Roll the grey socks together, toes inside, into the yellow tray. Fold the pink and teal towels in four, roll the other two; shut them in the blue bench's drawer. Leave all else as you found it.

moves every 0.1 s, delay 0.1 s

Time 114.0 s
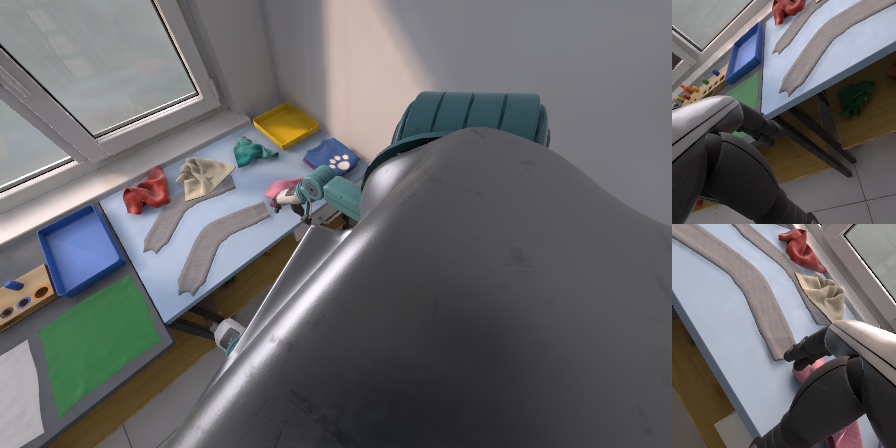C558 R464661358500600500410500543096t515488623i521606624m504606625e543603307 L447652266500600500590500457096t515512623i521394624m504394625e467608182 E436558

hold
E510496
E536486
E568474
E595464
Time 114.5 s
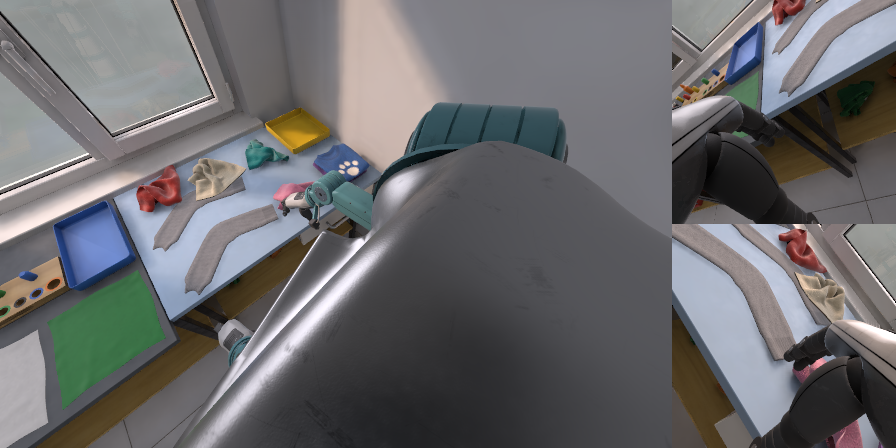C557 R470661359500600500412500547096t515488623i521606624m504606625e546604304 L449652268500600500588500453096t515512623i521394624m504394625e464609183 E438557

E604461
E592465
E562476
hold
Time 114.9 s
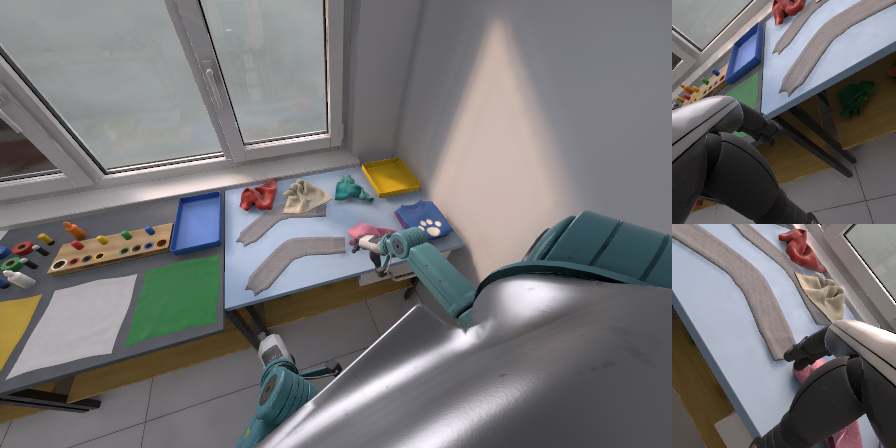C547 R529665356500600500442500581096t515488623i521606624m504606625e573607273 L470655284500600500558500419096t515512623i521394624m504394625e447612200 E464547

hold
hold
hold
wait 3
Le491499506
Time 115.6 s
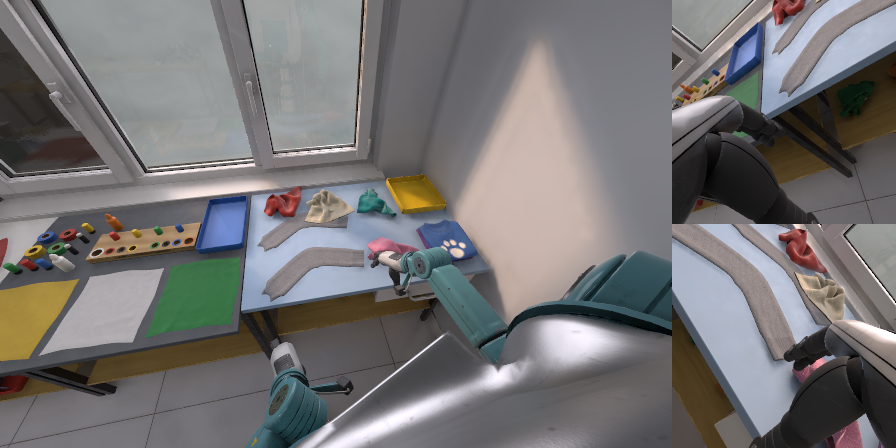C545 R538665353500600500448500585096t515488623i521606624m504606625e576608267 L474656285500600500552500415096t515512623i521394624m504394625e445613204 E469546

Le481497514
Le476496520
Le476494521
L500500500e479493520
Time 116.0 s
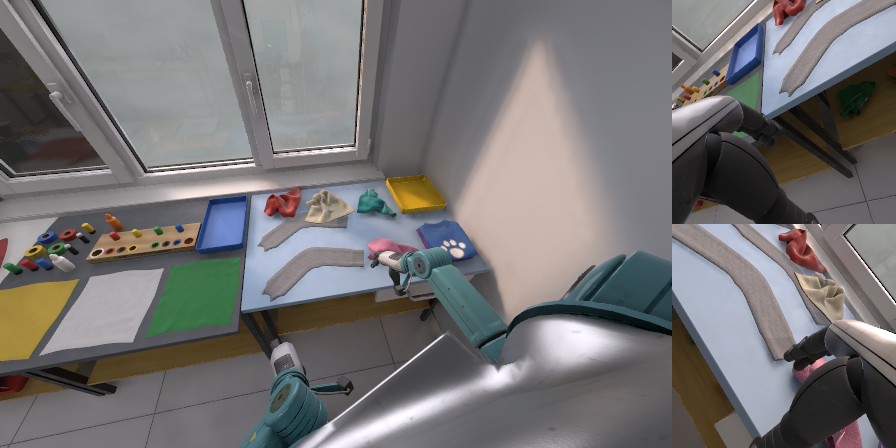C545 R538665353500600500448500585096t515488623i521606624m504606625e576608267 L474656285500600500552500415096t515512623i521394624m504394625e438612209 E469546

Le487495513
hold
hold
hold
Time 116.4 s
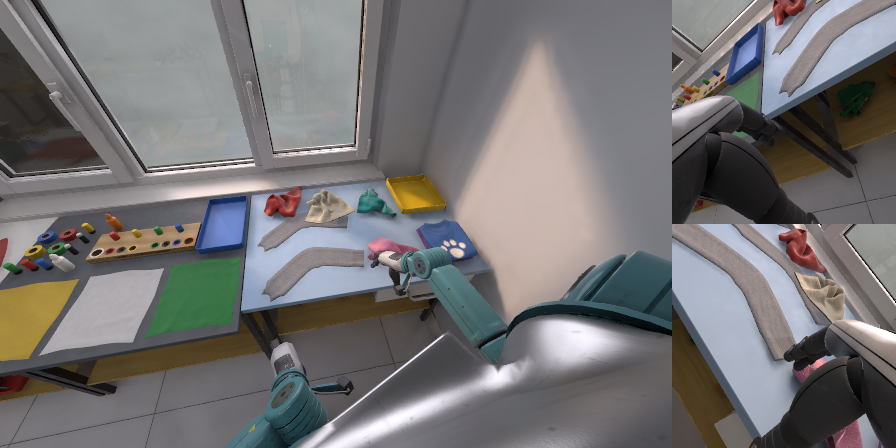C545 R538665353500600500448500585096t515488623i521606624m504606625e576608267 L474656285500600500552500415096t515512623i521394624m504394625e433610214 E469546

B504498496
B513493484
B526487469
B538481455
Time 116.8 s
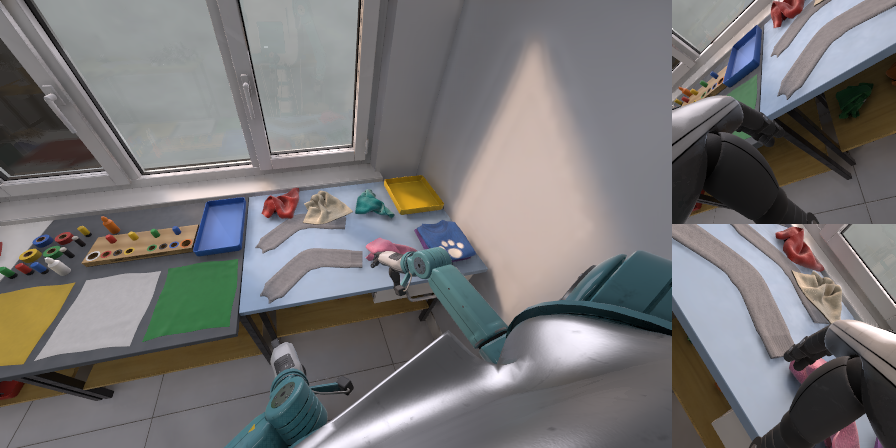C545 R538665354500600500448500585096t515488623i521606624m504606625e576608268 L474656286500600500552500415096t515512623i521394624m504394625e433610215 E469546

B546475445
B550472439
B550472438
B548474442
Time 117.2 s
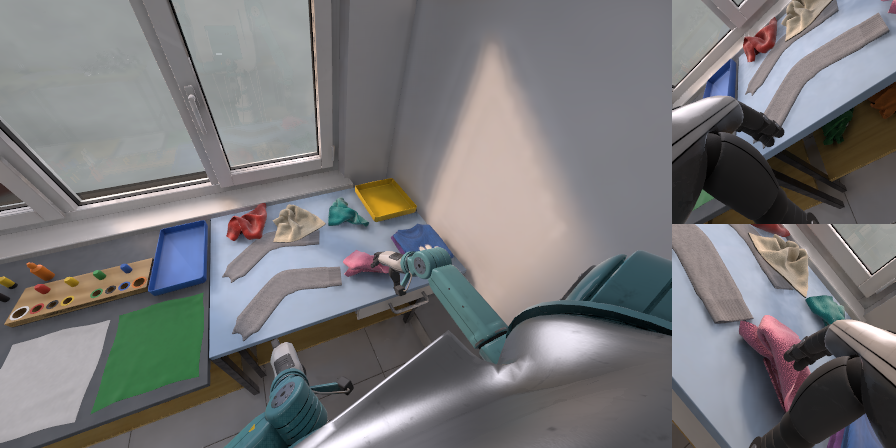C545 R538665353500600500448500585096t515488623i521606624m504606625e576608267 L474656285500600500552500415096t515512623i521394624m504394625e433610214 E469546

B542477449
B533482460
B521489473
B509496488
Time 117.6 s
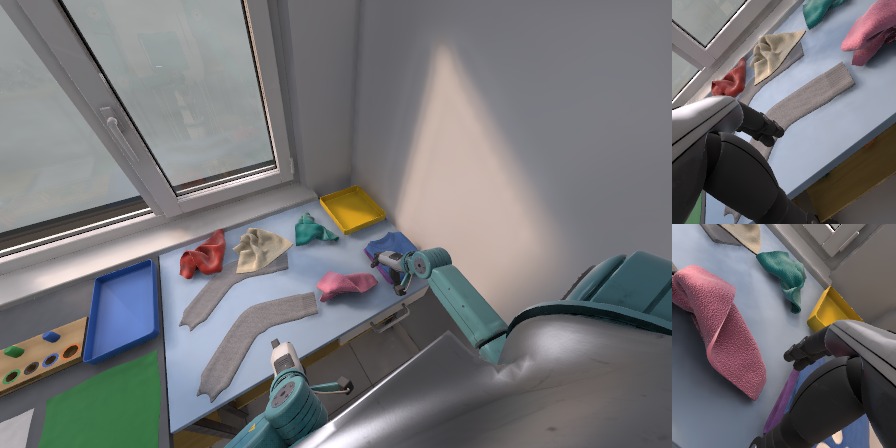C546 R538665353500600500448500585096t515488623i521606624m504606625e576608266 L474656285500600500552500415096t515512623i521394624m504394625e433610213 E469546

hold
hold
hold
hold
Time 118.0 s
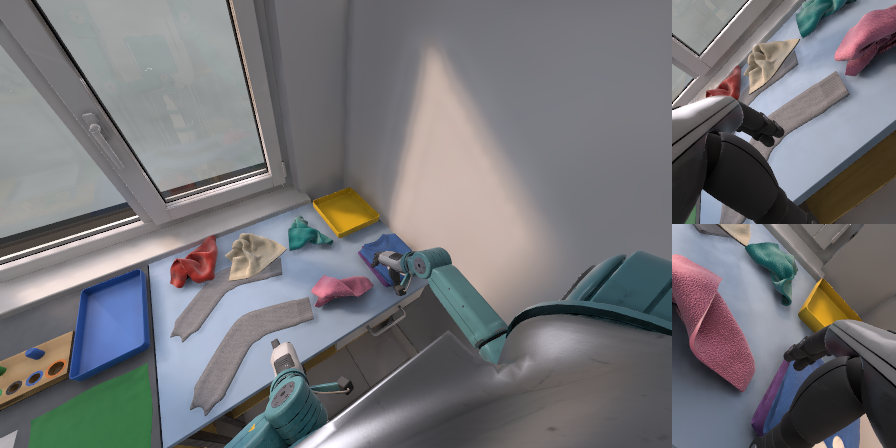C545 R538665353500600500448500585096t515488623i521606624m504606625e576608267 L474656285500600500552500415096t515512623i521394624m504394625e433610215 E469546

hold
hold
R493498499500498500500t500502501i500498501m500498500 L490499500501502500500t500498501i500502501m500502500
R486496499501496501500t500507501i500493501m500492500 L478498501501504500500t500493501i500507501m500508500
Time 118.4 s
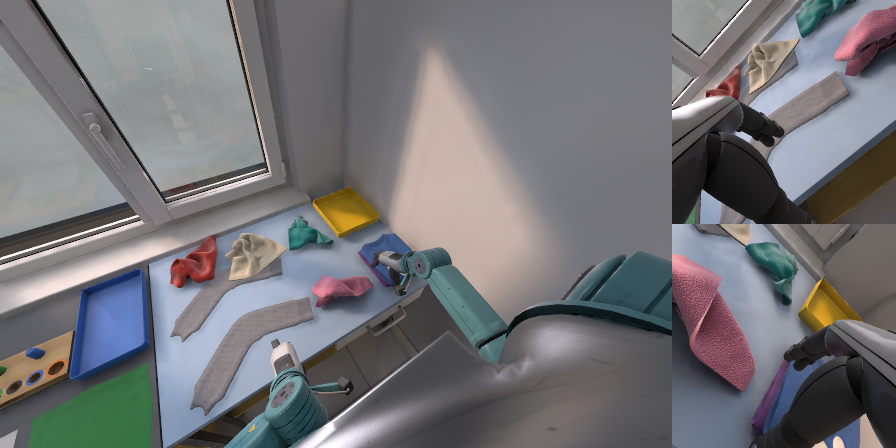C545 R538665353500600500448500585096t515488623i521606624m504606625e576608267 L474656285500600500552500415096t515512623i521394624m504394625e433610214 E469546

R477493499502494502500t500511501i500489501m500488500 L464497502502506501500t500489501i500511501m500512500
R471491498502492502500t500512500i500487500m500488500 L455497503503508501500t500488500i500513500m500512500
R467491498502491502500t500512500i500489500m500488500 L451497503503509501500t500488500i500511500m500512500e454484486
R467491498502491502500t500512500i500489500m500488500 L450496503503509500500t500488500i500511500m500512500e454480486
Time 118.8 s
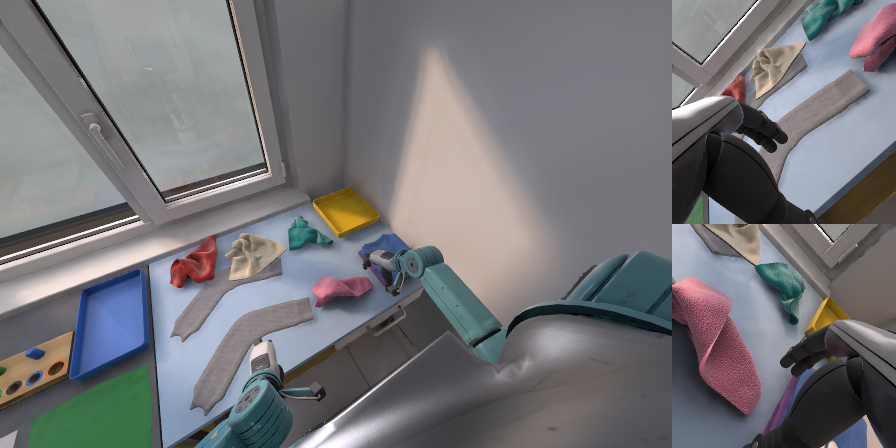C545 R529663352498600502441497581080t515499624i521594626m504595625e574608268 L461655286499600503545503411080t515501624i521406626m504405625e420607210 E469546

R467491498502491503500t500513500i500488500m500488500 L450496502503508500500t500487500i500512500m500512500e457478485
R468491498502491503500t500505500i500498500m500499500 L450496502503508501500t500495500i500502500m500501500
R468491498502491502500t501513499i500493499m500497499 L450496502503509501500t500486499i500507499m500503499
R468491498502491502500t500502500i500497500m500496500 L450496502503509501500t500498500i500503500m500504500
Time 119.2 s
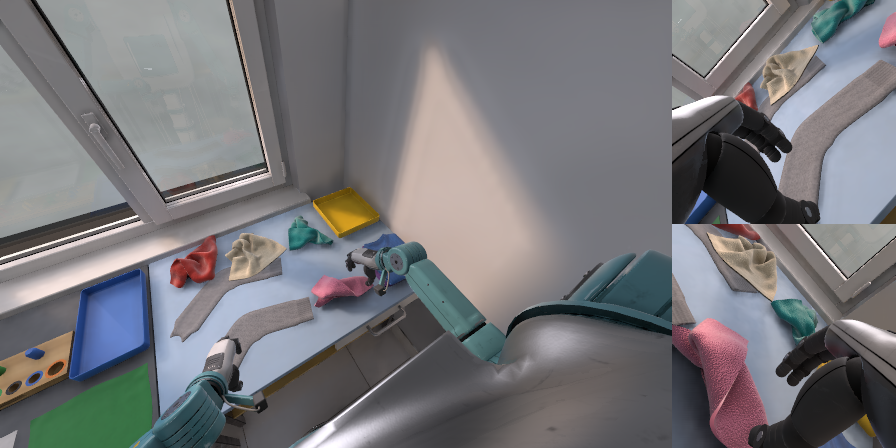C545 R517659352495600504432493573055t515512624i521581626m504582625e571609271 L442654287499600507535507406055t515488624i521419626m504418625e402598203 E469546

R467491498502491503500t500505500i500495500m500496500 L450496502503509501500t500495500i500505500m500504500
R467490498502491503500t501515497i500488498m500492499 L450496503503509501500t501486497i500512498m500508499
R468491498502491502500t500498500i500501500m500499500 L450497503503508500500t500502500i500499500m500501500
R468491498502491502500 L450497502503508500500e478471493
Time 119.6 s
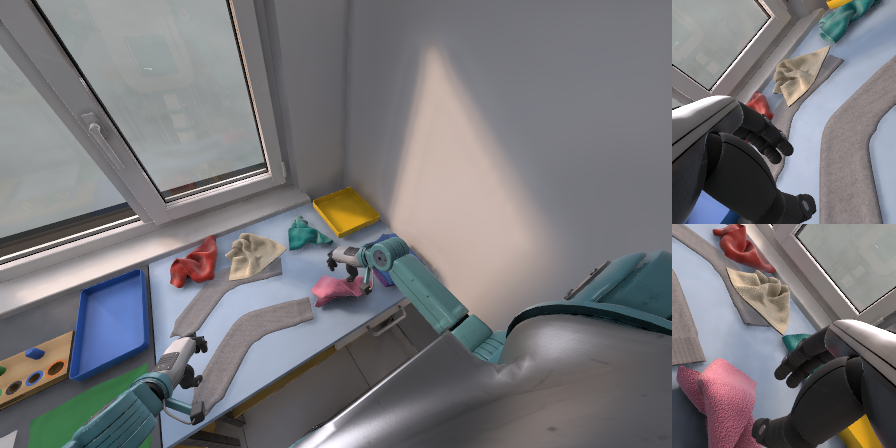C545 R501655351490599507422488562040t516521624i521574625m504578625e566610276 L418652288498599512520512403040t516479624i521426625m504422625e390587197 E469546

R468491498502491503500i500507501 L450496502503509501500i500493501
R469491498502492503500 L452496502503509501500
R474493499501493502500 L461497502502507501500
R481495499501495501500 L472498501501505500500
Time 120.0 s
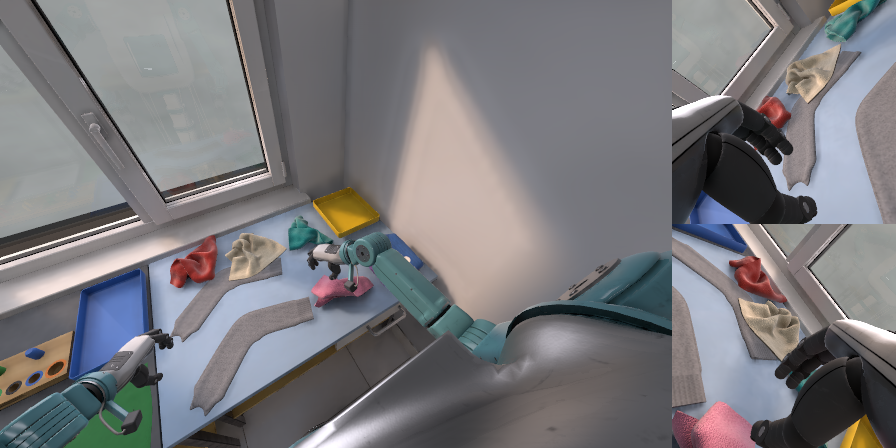C545 R487651350486599508415484551048t515516624i521578625m504578625e561609281 L397650289499599516507516402047t515484624i521422625m504422625e381575195 E469546

R491497500501497501500 L485499501501502500500
hold
hold
R500500500
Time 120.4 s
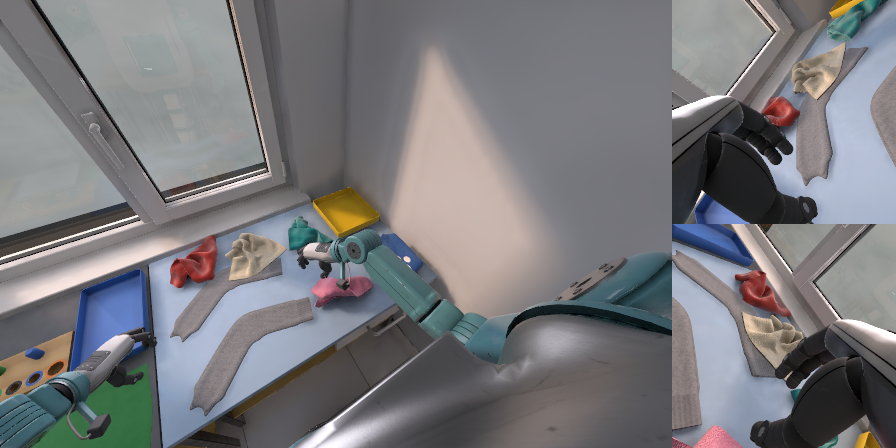C545 R482650350485598508413482546048t515515624i521578625m504578625e558609283 L390650290500598518503518402048t515484624i521422625m504422625e379571195 E469546

hold
L500499500
R500499500e497502498
Re497504498
Re499506500 Le497501500
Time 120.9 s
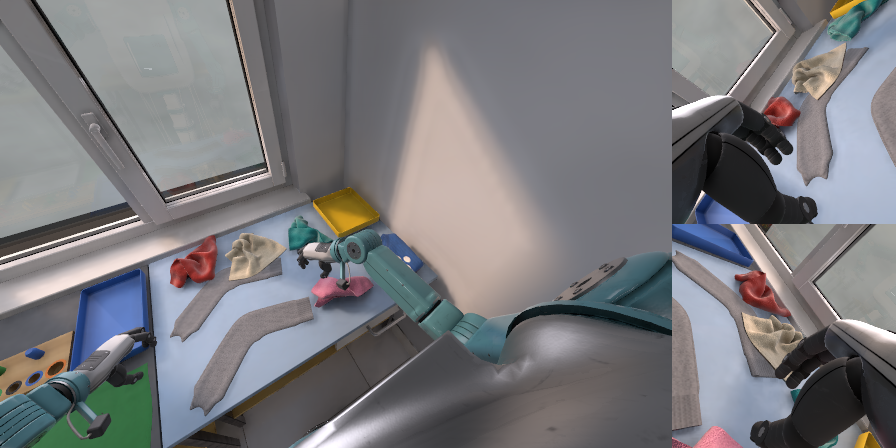C545 R482649350485598509413482546048t515515624i521578625m504578625e558609283 L390649290499598518503518402048t515484624i521422625m504422625e379571195 E469546

Re501508501 Le497502499
Re501509502 Le496504498
R500499500e501511502 Le496505498
Re500512502 L500499500e496505498
